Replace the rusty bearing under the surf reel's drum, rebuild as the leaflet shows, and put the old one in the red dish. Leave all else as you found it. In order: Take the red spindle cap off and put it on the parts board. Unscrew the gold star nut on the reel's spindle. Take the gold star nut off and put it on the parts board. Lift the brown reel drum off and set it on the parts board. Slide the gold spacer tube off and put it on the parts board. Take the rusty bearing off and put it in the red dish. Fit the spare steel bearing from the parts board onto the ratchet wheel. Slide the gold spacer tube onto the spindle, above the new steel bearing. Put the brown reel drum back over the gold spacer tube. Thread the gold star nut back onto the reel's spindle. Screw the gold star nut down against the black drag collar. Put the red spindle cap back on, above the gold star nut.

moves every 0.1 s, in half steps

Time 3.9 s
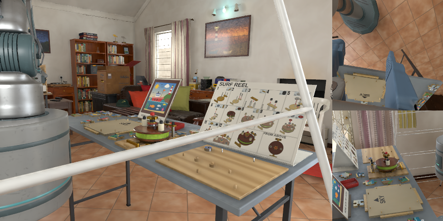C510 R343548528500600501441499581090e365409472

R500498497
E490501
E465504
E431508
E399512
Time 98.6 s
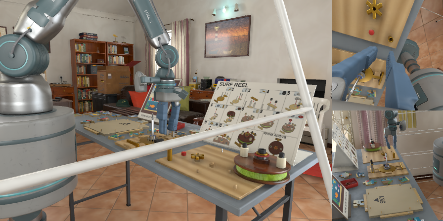C510 R497560447498600500425499434027e447414443

R515528452
R506524476
R501516493
R498508499
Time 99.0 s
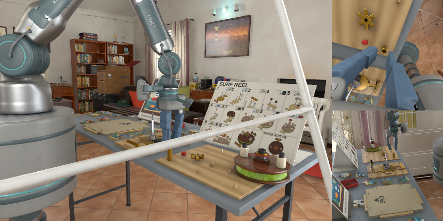C510 R499565441499600500425500434027e452418440

hold
hold
hold
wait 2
R496496502
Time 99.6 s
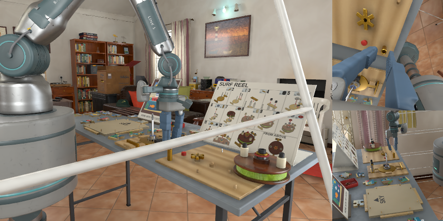C510 R499565441499600500425500434027e452418440

hold
hold
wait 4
R499512502
R499528502
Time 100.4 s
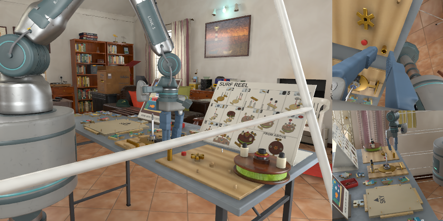C510 R499566441500600500425500434027e452419440

R499544502
R499548502
R500538503
R500522503
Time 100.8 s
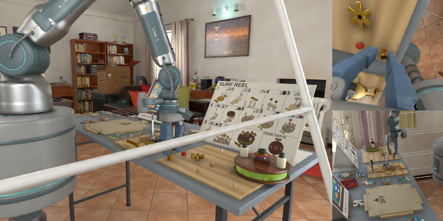C510 R499575441499600500425499434027e459425440

R500508503
hold
hold
R499498502501500498483
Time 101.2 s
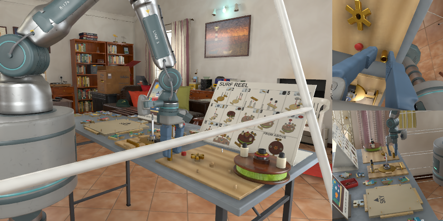C510 R500577441499600500425499434027e460426441

hold
hold
hold
hold
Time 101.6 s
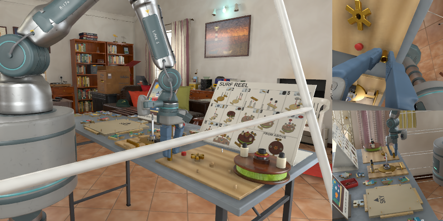C510 R500577441500600500425500434016e460426440

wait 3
R498482499
R499464502
R495446509
R489440522
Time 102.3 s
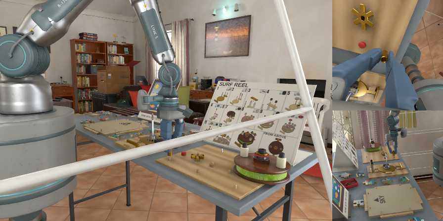C510 R500571442500600500425500434016e456422441

R481438547
R474442573
R467444590
R467442595
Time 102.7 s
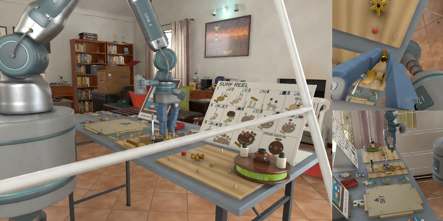C510 R495560455500600500425500434016e446414448

R464440595
R465440596
R465442596
R466442594
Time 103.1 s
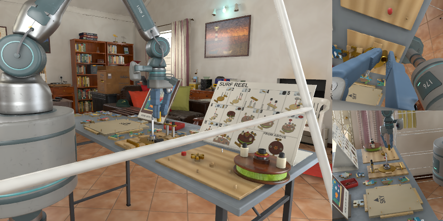C510 R490549472500600500425500434016e434407455

R468444588
R472452578
R477470562
R483488548
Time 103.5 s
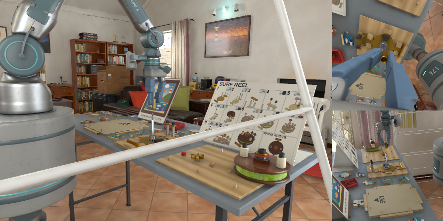C510 R483539491500600500425500434016e426404460

R490504528500500500500
R494514510
R496512502
hold
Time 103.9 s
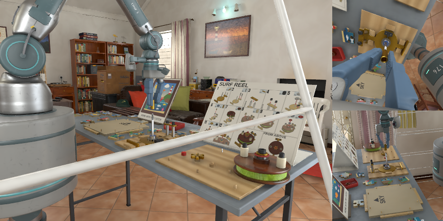C510 R482541495500600500425500434016e427405462

R498498499
hold
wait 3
R500498497
hold
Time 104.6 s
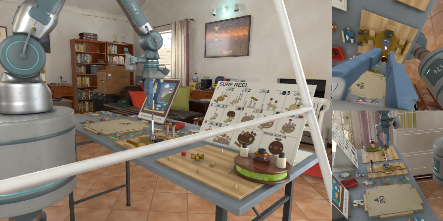C510 R482541494500600500425500434016e427406462

hold
hold
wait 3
R498508499
R498518499
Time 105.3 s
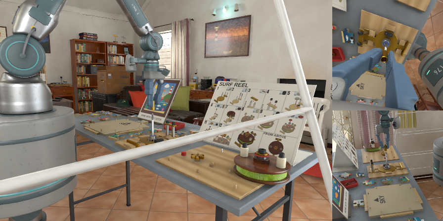C510 R482542494500600500425500434016e427406463

R498524499
R498524499
R498526499
R498530499
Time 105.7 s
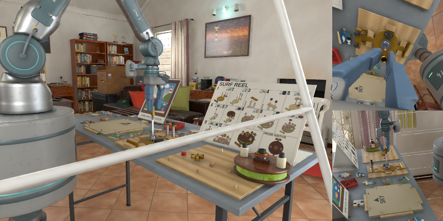C510 R482548494500600500425500434016e431408465

R498544499
R498556499
R498564499
R500562500
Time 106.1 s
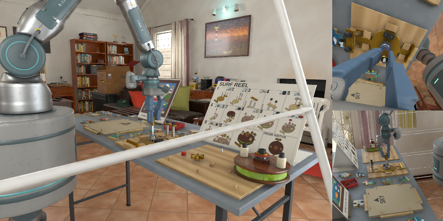C510 R482560494500600500425500434016e438414469

R500554500
R500542500
R500528500
R500516497
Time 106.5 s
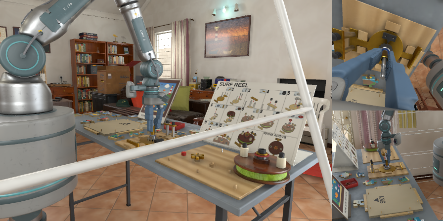C510 R482569494500600500425500434016e443419472

R500508497
hold
R500498500
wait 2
R500498500500500500511
hold
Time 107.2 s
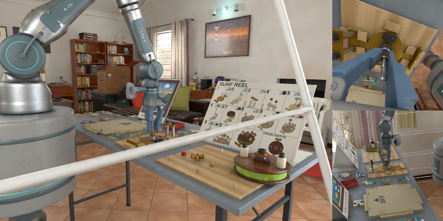C510 R482569494500600500425500434016e444420473

hold
hold
hold
hold
R498490499
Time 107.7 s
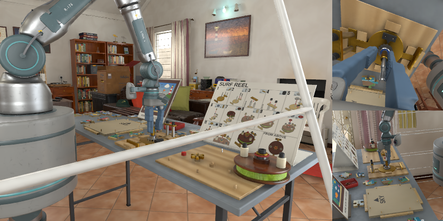C510 R482569494500600500425500434027e444420473

R497478497
R495454496
R495426496
R497408497
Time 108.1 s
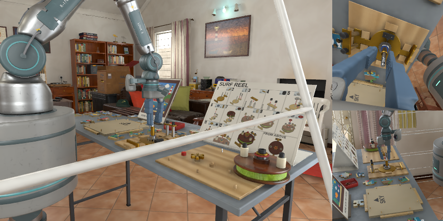C510 R482561494501600500425500434027e439415469

R498404499
R505418494
R517440483
R534468464500498503530
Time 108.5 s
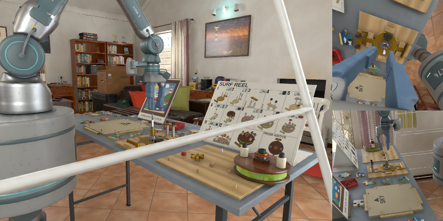C510 R484544492501600500425500434027e430407463

R556492445499496502500
R571506431499494502500
R578510424497492503500
R579510420496492502500
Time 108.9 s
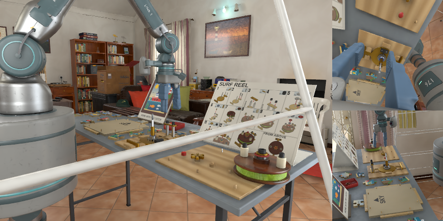C510 R499545478498600499428498431057e437410457

R580512420497492500500
R579512421498494499500
R579510421497494501500
R580510422496492499500
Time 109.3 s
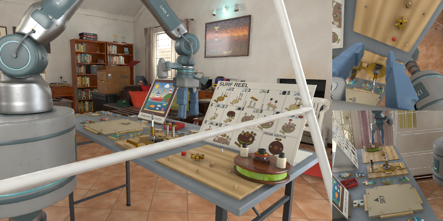C510 R513548463497600498431497428057e448416451

R581512421496492499500
R581512421497492498500
R580510420498494499500
R579510422497494501500
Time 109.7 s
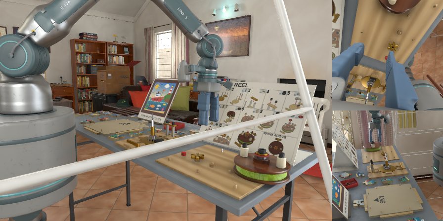C510 R530550447496600497435495424057e459425443

R580510423497492501500
R581510422496492500500
R581510421497492498500
R579510422496494498500
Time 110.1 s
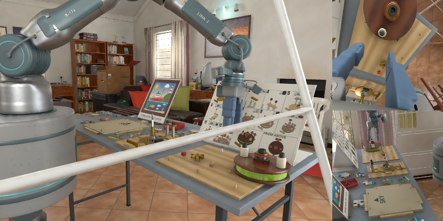C510 R549553428495600495440493420057e469438436

R577510425498494499500
R570508433498494499500
R559508443498494499500
R544504460496496498500
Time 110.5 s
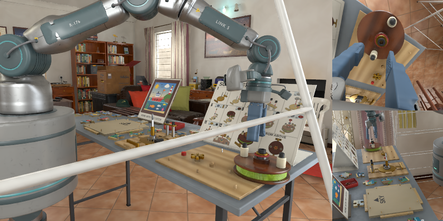C510 R563555415494600494443492418057e477453429

R526502471
R514498485498498499500
hold
hold
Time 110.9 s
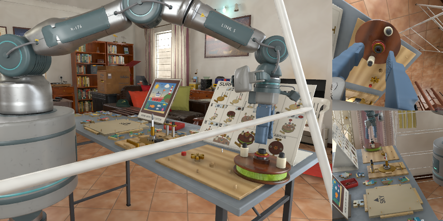C510 R566556412494600493444491418057e480460427

R496498500499500497500
hold
hold
R497496501
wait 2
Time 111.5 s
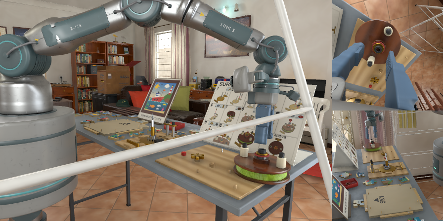C510 R566556412495600493444491418057e479459427

R496496503
hold
R496496503
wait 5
R497508501
R498524499
